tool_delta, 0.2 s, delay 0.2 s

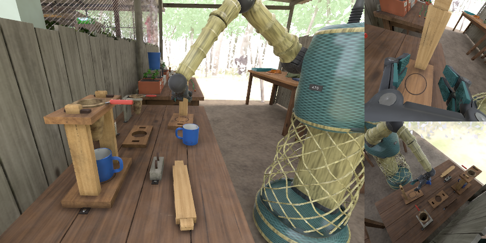R 5 254 1042, 10 50 86, 99 0 -11, 76. Base. Camera 1187, 1 36 93, 100 -2 0

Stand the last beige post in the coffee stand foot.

R440511417502471495500 B500500500
